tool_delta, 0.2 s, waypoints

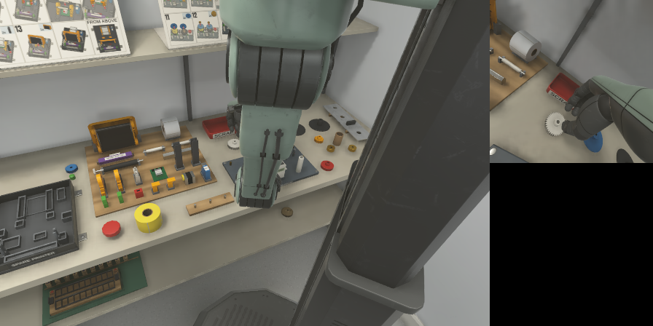R 8 677 945, 0 100 -1, -43 1 90, 22, tips 20 36 149, 30 76 150, 8 77 150, -13 49 79. Base. Camera 747, 4 67 75, 100 -6 0

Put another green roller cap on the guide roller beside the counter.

R467539506499500507501i500500499m500500500r500500499 B500500500
